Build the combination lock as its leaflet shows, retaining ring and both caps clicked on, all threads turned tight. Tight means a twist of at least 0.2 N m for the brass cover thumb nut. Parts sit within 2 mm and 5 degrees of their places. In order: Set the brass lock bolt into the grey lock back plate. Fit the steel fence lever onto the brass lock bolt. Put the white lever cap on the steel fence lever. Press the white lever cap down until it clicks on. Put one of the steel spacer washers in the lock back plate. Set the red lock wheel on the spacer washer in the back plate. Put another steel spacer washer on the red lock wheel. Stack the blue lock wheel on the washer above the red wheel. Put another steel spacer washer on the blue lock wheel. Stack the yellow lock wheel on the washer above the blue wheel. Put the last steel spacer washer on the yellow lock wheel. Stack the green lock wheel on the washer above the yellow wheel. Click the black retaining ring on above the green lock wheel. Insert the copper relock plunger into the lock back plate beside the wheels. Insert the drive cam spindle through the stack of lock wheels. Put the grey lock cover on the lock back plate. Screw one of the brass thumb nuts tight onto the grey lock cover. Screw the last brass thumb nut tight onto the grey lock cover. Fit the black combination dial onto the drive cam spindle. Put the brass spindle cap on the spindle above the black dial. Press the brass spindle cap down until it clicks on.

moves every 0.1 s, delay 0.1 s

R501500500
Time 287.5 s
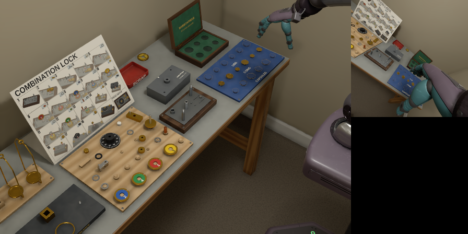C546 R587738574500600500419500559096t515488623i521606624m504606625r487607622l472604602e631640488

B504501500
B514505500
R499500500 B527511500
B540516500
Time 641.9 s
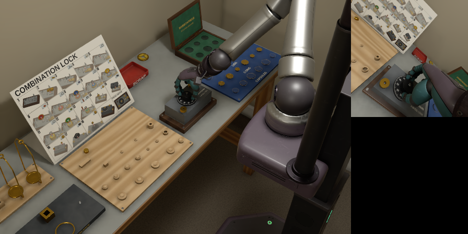C546 R512797569499600500415499553038t515520624i524573625m506573625r490541559l478540554e598682566

R500490499l500500504e502492494
R500486499r500499505e502487491
R501486499r500500502l500500502e501485490
R501489499r500500502
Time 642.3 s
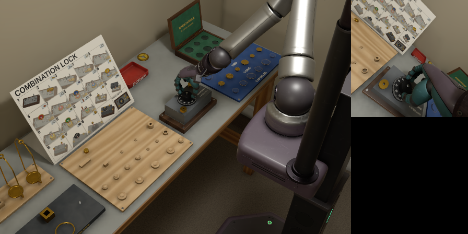C546 R512794569499600500415499553038t515520624i524573625m506573625r490540565l478539559e599679565

Rr500500501
hold
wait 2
Rt500499500i500502500
Rt499492502i498510502m499492497
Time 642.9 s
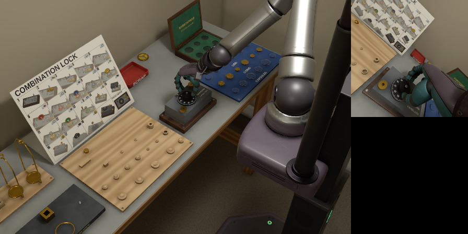C546 R512792569499600500415499553038t515520624i524573625m506573625r490540566l478539559e598676562

Rt500481501i496521501m499475477
Rt500474499i495525499m500474462
Rt500477497i494520496m500483459
Ri497511497m500497477
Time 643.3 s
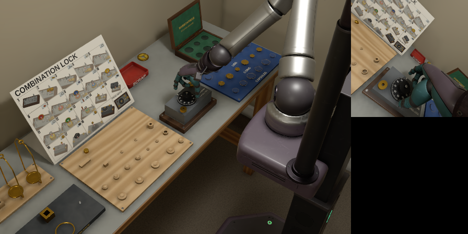C546 R512792569499600500415499553060t515497625i519599626m505546593r490540566l478539559e598676562

Ri497504498m501498491
Rm501499495
hold
hold
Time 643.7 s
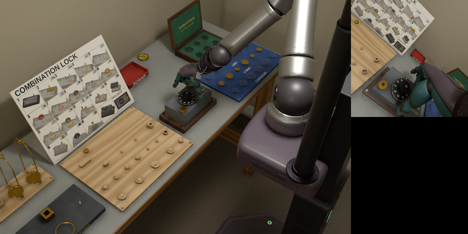C546 R512792569499600500415499553069t515488623i515602625m506543575r490540566l478539559e598676562

hold
R497500497500499500500t500508501i500496500
R492500495500498500500t500516501i500488501
R482500490500496500500t500515498i500490500
R472501484500494500500t500512492i500494498
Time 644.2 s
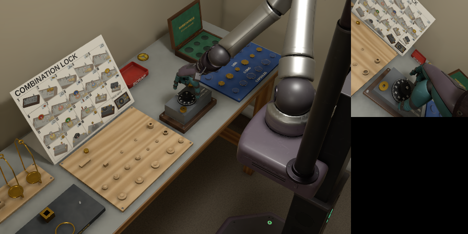C546 R511792568499600500415499552052t515500624i515592627m506543574r490540566l478539559e597676563

R459501477500492500500t501512484i500493488e463506507
R450502473500490500500t501509486i501489482
R444502470500489500500t501511491i501490485
R442502468501488500500t501511496i501490493
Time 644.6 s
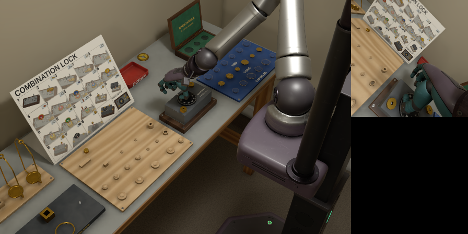C546 R497793561499600499410499544031t516515609i516579611m506543574r490540566l478539559e586678564

R441502467501488500500t500505499i500498499e444507496
R441502467501488500500t500502499i501496499m500500499r500500499l501501500e444508492
R442504468500489500500i501495500m500501500r500501500e445510490
R442506468500489500500r500500501
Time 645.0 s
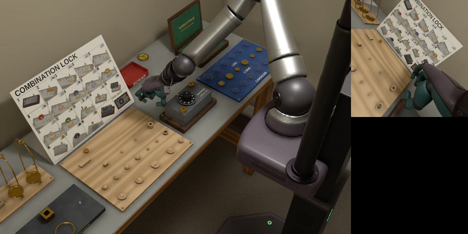C546 R477794550500600500405500531020t517523606i517573607m507543574r490540566l479539559e567680563

R442510468500489500500t500502500m500500501r500500501
R442513468500488501500t500503500i500497499m500500499r500500499e445517482
R443515469500488501500t501502500i499500500m499500500r500500499e447520480
R444516470500489501500t500502499i500497499m500500499r500500499e449521477
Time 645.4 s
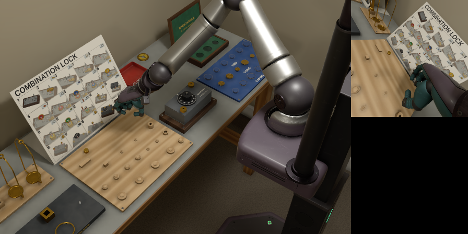C546 R457798539500600500402500518015t517525606i517567607m506544574r490541566l479540559e548683557

R444516470500489500500t500500501i500501500m500500501r500500501e449523473
R444517470501489500500t500499500e453529476
R445517470501489500500
R449517473500490501500
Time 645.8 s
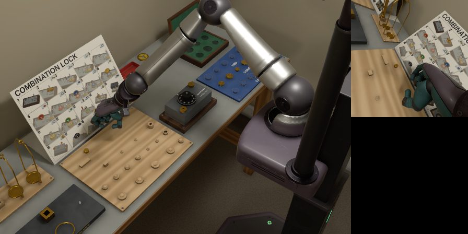C546 R438804529500600500400500505015t517526606i517568607m506544574r490540566l479540559e531691549

R457516477500491501500
R466514482500493501500
R478511488
R488508493500497501500
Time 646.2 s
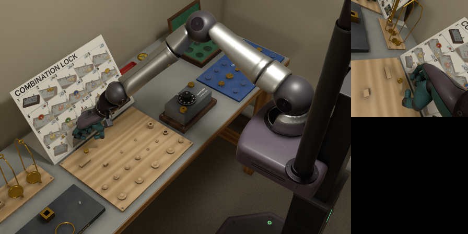C546 R424809521500600500400500495016t517525606i517568607m506544574r490540567l479540559e522705546

hold
hold
R501499500500500500500
R501499500
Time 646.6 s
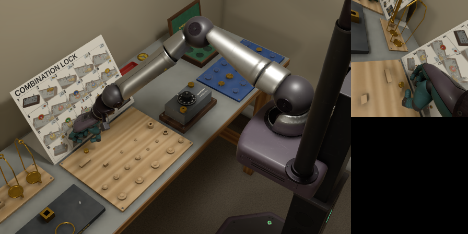C546 R422811520500600500400500493016t517525606i517568607m506544574r490540567l479540559e520710545

hold
hold
R501502500
R500505499
R499510497
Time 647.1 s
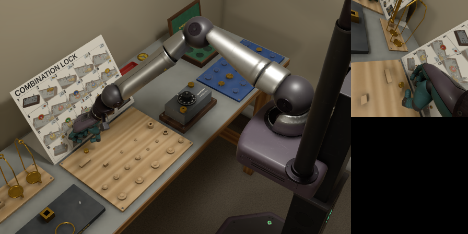C546 R422811520500600500400500493016t517525606i517568607m506544574r490540567l479540559e520710545

R499514495
R499517495
R499518496
R499516497
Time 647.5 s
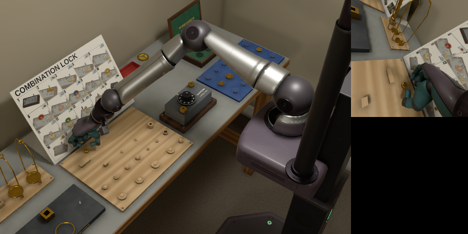C546 R421816518500600500400500493016t517525606i517568607m506544574r490540567l479540559e518713544

R500513498
R501509499
R501505500
hold
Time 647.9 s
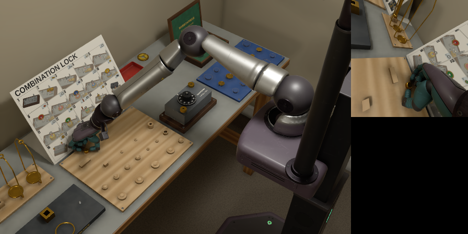C546 R420821518500600500400500493016t517525606i517568607m506544574r490540567l479540559e516717543

hold
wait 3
R502499501
hold
hold
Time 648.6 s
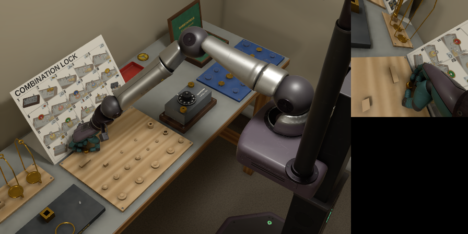C546 R420822518500600500400500493016t517525606i517568607m506544574r490540567l479540559e516717543

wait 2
Rt500504501i500496501
hold
Rt500504500i500495500
Ri501495500
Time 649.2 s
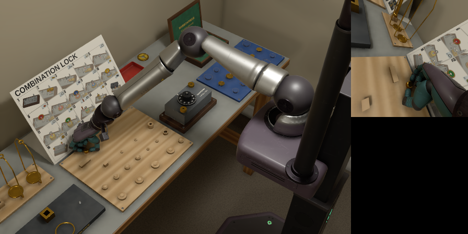C546 R420821518500600500400500493012t517528607i517566608m506544574r490540567l479540559e516717543

Rt501502500i501495500
R502499500t500498500i501495500
Rt500498500i500499500
Rt500502499i500498499m500500499r500500499
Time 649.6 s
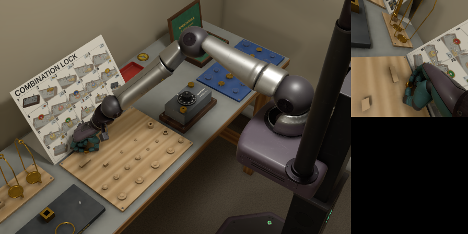C546 R420821518500600500400500493008t518529607i518560608m506544574r490540567l479540559e516717543

Rt500505498i500496497m500500497r500500497l500500498
Rt501506498i501495497
Rm500500497r500500497l500500497
Rt500503499i501495498m500500497r500500497
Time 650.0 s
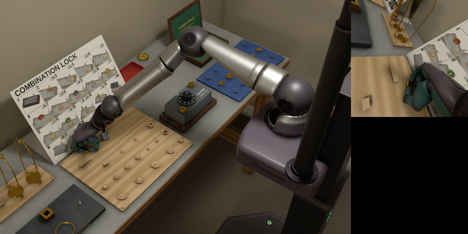C546 R421822518500600500400500493005t518531606i518560607m506544572r490540564l479540558e516717543

Rt499501500i500497499m500500497r500500497l501500498
Ri500496499m500500497r500500497l500501498
Rm500500497r500501498
Rt500501499
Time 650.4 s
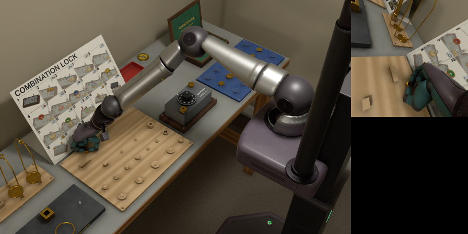C546 R421821518500600500400500493005t518532607i518560608m506544568r490540561l479540555e516717543

hold
R502497500
R504494501500501500500
R510489505500502500500
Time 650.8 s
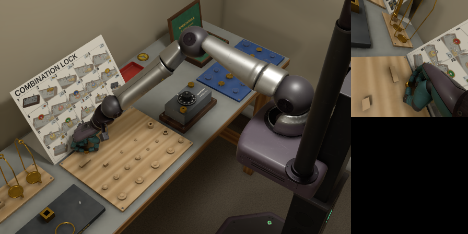C546 R421821518500600500400500493005t518531606i518560608m506544566r490541560l478541554e517717543

R519485510500503501500
R531482517500505501500e511459501
R542481522500508500500e515452501
R551481527500510500500e525457512
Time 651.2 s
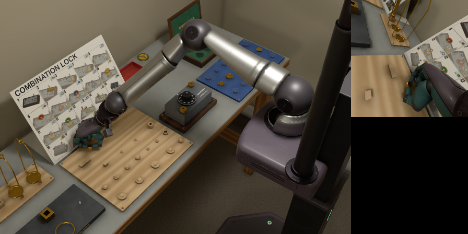C546 R425817521499600500400499496005t518531606i518560608m506544566r490541560l478541554e519709543

R557482530500511499500t500502499i501495498e538468527
R560483531500511500500i501495497r500501499l500500499e547480537
R560482531500511500500t500503498i501494497m500501498r500501498l500500498e552484538
R560482531500511500500t500504498l500501498e554484534
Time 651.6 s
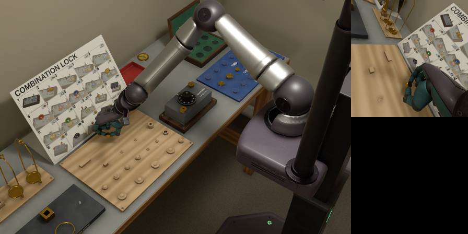C546 R442811531500600501400500508005t518532607i518560608m506544566r490541559l478541554e530697551

R559482531500511500500m500501498r499501498
R560482532500511500500t500504497i502493496l500501499
R559482532500511500500m500500499r500501498e555481518
R560482532500511500500i501493497m500500499e556481514
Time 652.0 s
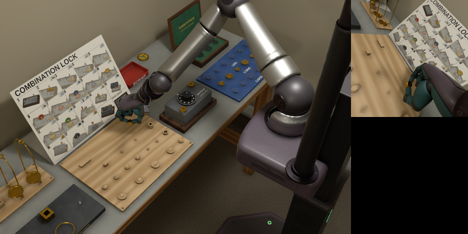C546 R462806541499600501402499521005t518532606i518560608m506545564r490543557l478542552e548692562

R559483531500511500500e557481510
R559483531500511500500e557480505
R559483531500511500500e556479500
R560482532500511500500t499503498i501494497e556477495
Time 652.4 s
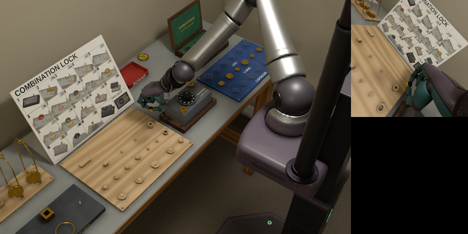C546 R481800553499600501406498533005t518532606i518560608m506545563r490543556l478542551e568685566

R559483531500510500500t499502498e554477491
R556486529500510500500t499500499i501496498m500500501r500500501e550481489
R550489526500509500500m500499502r500499502l501499501e544485489
R540494521500508500500m500499503l501499502e535491491
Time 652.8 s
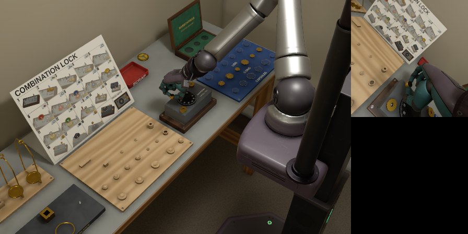C546 R501794563498600501410498545006t517532606i518560608m506545563r490543556l478542551e587678565

R530498516r500499502e525496494
R518502508500503499500e515502499
R510504504e508504502
Re503504503
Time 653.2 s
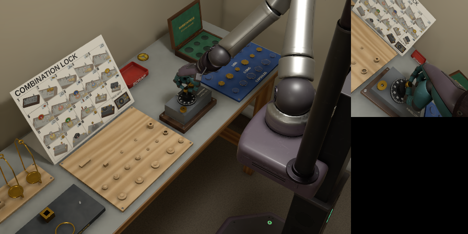C546 R512793570499600501414498551006t517531606i518560608m506544566r490542559l479541553e597676563

hold
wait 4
R500499499
R500500498
hold
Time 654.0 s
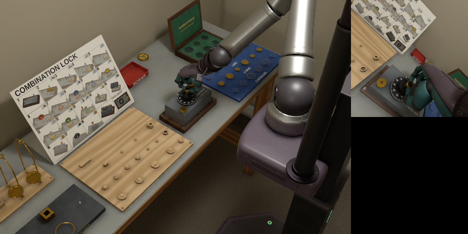C546 R513794570499600501414499551006t517531606i518560608m506544566r490542559l479541553e598677563

hold
R500499499
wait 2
R501499499501500501500
R501500499
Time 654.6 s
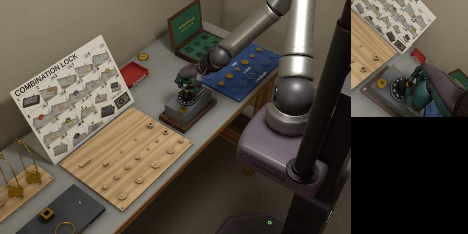C546 R512794570499600501414499551006t517531606i518560608m506544566r490542559l479541553e597678564

R501502499501500502500
R500503499500500502500
R500505499
R500506499500500501500
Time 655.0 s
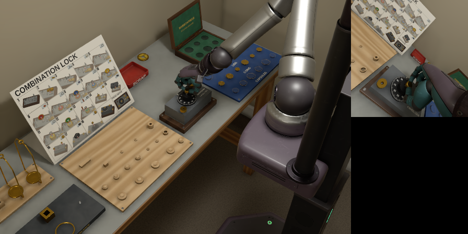C546 R512795570497600502414497551006t517531606i518560608m506544566r490542559l479541553e599680565

R501506499
R501505499
hold
hold
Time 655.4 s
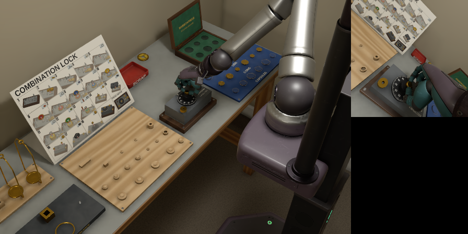C546 R512797570497600502414496551006t517531606i518560608m506544566r490542559l479541553e600683567

hold
hold
Ri500498499
Rt500500501i500499500
Rt500498500i500502500
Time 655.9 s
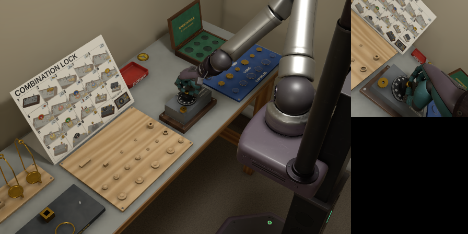C546 R512797570497600502414496551006t517531606i518560608m506544566r490542559l479541553e600683567

Rt500496500i500503500
hold
Rt500499500i500503500m500500501r500500501l500500501
R501497499t500502500m500499504r500498503
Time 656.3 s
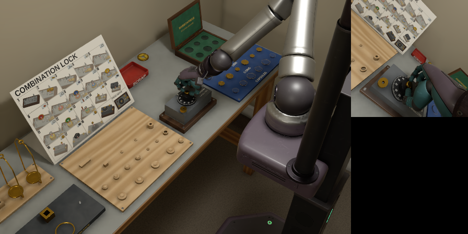C546 R512797570497600502414496551011t517528606i518563608m506544566r490542559l479541553e600683567

R500494499m500500506r500499505l500500503
R500491498499500499500t500501500m500500506r500499505
R500489498498500497500r500500503l501498503
R500490498i499500499m500500502r500500502l500498503
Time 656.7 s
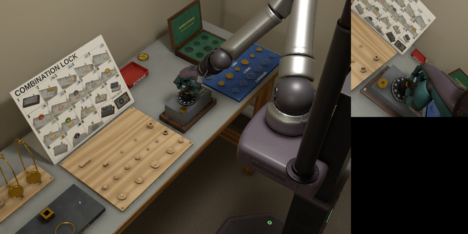C546 R512795570497600501414497552010t517529606i518565608m506544573r490540564l478541556e600681566

R500493498499500498500l500499503
hold
hold
hold
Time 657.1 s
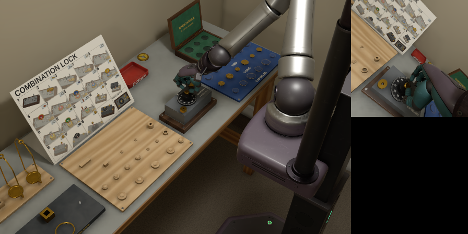C546 R512793569500600500414500552010t517529606i518565607m506544574r490540566l478539560e596676563

Rt500505500i500495500
hold
Ri500495500
Ri500495500
Rt500501500i500495500
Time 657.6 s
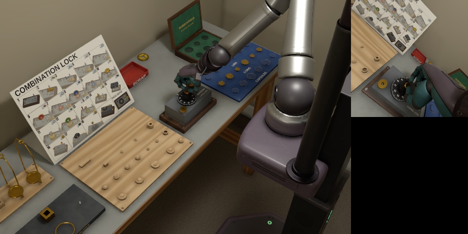C546 R512793569500600500414500552003t517534606i518560608m506544574r490540566l478539560e596675562

Rt500502500i500495500
Rt500503500i500495500
Rt500503500i500495500
Rt500503500i500497500
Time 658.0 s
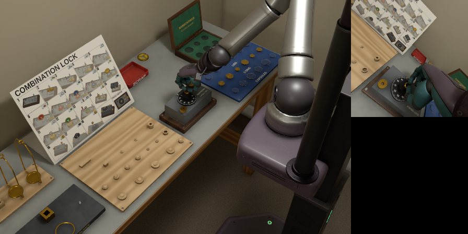C546 R512793569500600500414500552000t517536607i519554608m506544574r490540566l478539560e596675562

Rt500504500
Rt500504500
R501501499t500502499i500499499
R501502499t501502498i501496498m500500499r500500499l501500499
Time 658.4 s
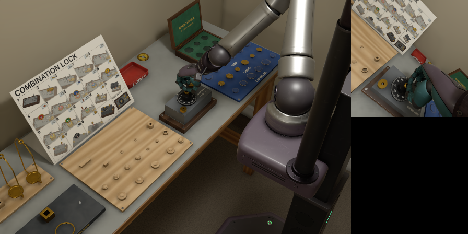C546 R512793569500600500414500552000t517540607i519552609m506544574r490540566l478539560e596676562

R501504499m500500497r500500497l501500497
R500506500m500500497
R500507499m500500497r500500497l500500498
R501507499i500498499m500500497r499501498l500501498
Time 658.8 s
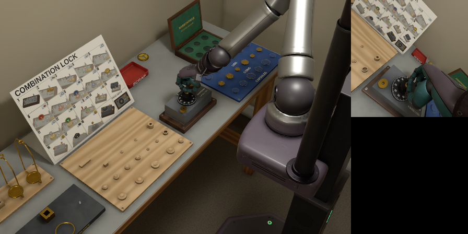C546 R512795569500600500414500552000t518540606i520551608m507544571r490540563l479539557e596677563

R501508499t501506498i501495498
R501508499t501509496i501493496m500500497r500501498l500501498
Rt501510496i501492496m500500497r500501497l500500498
Rt501509496m500500497l500501498
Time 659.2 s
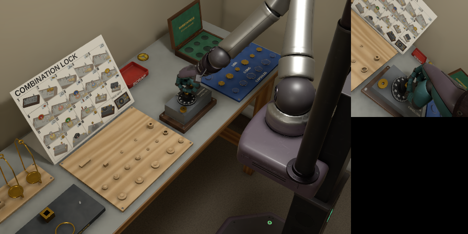C546 R512795570499600500414499552000t518540605i521550606m507544568r490541561l479540555e596678564

Rm500500497r500501497l500501498
Rm500501498l500501498
Rm500501498r500501498
Rl500500499
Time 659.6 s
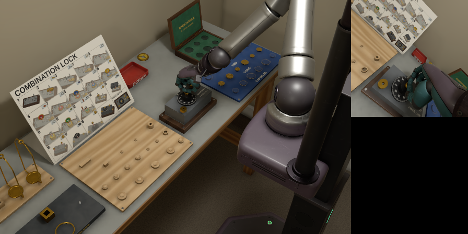C546 R512795570499600500414499552000t518540605i520550606m507544564r490542557l478542552e596678564

R502505499t501506499i500496499m500501500
R502502499t499495505i498510507m500499505r500500503l501498502
R502495499t498477510i496523508m500501507r500499504l501497504
R501486499t498470511i495531510m500499509r500498508l500499504
R503478497t498469507i496532506m500499507l500500503
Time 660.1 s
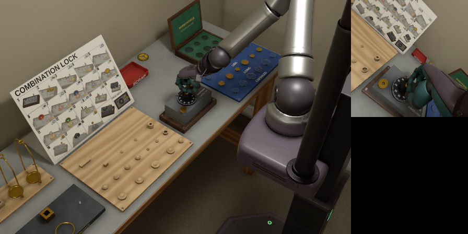C546 R512795569499600500414499551000t517536608i519556609m507544568r490542559l479540554e596677564

R506469494t498484502i499516502r500499505l500500502
R512463490t499496500i500504501r500500502
R519462484t500501500r500500501l500500502e509457454
R523465481e512461452
